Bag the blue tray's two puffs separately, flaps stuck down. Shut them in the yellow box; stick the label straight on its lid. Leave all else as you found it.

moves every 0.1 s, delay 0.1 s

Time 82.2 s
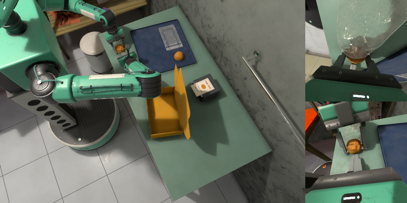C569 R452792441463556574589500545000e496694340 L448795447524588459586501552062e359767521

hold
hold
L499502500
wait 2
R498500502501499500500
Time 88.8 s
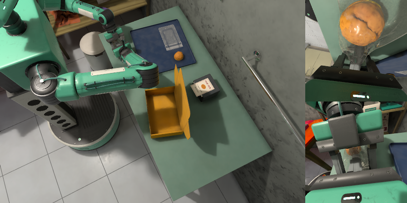C569 R441793460454544577586500552000e494704355 L448795448530581450586501552062e353767521

R512497478493500496500
R513496477492501495500
R513496476491502495500
R513497476490503494500
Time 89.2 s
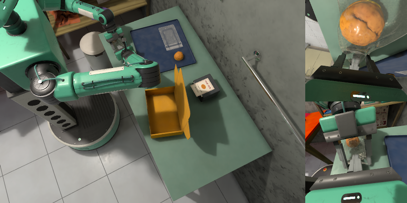C569 R446791452457553573586500551000e495696352 L448795448530581450586501552062e353767521

R511499480491503495500
R508500485492503496500
R504500492495502497500
hold
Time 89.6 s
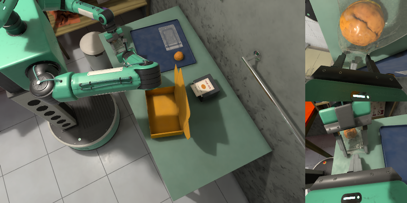C569 R450791444464565567588500547000e495689347 L448795448530582450586501552062e353767522

hold
hold
L499497499
L500491498501500501503
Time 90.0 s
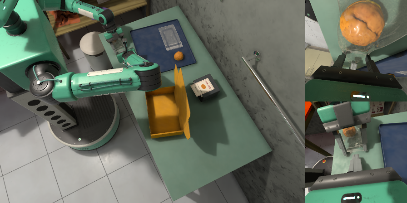C569 R451791443465567566588500547000e495689346 L448795448530582450586501552062e353767521

L500484499
L499479500501500501512
L496479505504500502500
L493481509506500503508
